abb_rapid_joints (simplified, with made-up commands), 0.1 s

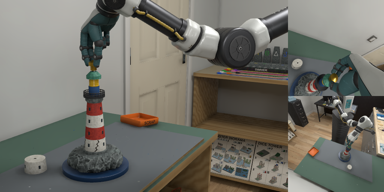R joints 61 -4 58 -39 -105 61, 624 -293 1149, 0 0 -100, 29 -96 0, 17, tips 16 30 124, 24 63 125, 6 62 125, -10 40 64, -21 39 57. Torso joints 432. Base. Camera 764 618 1268, -28 -93 -22, -96 29 1
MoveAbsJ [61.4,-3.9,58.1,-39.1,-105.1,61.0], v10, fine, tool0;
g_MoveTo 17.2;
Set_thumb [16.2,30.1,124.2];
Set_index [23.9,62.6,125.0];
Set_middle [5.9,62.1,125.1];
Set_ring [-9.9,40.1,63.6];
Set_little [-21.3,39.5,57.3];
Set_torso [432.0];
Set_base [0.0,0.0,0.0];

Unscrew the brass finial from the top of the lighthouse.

MoveAbsJ [55.1,-1.0,73.9,-26.5,-100.0,34.4], v800, fine, tool0;
g_MoveTo 2.2;
Set_thumb [16.5,50.0,117.6];
Set_index [21.9,50.6,121.0];
Set_middle [5.6,51.8,120.6];
Set_ring [-9.9,40.1,60.6];
Set_little [-20.3,40.4,55.3];
Set_base [-0.1,0.0,0.0];
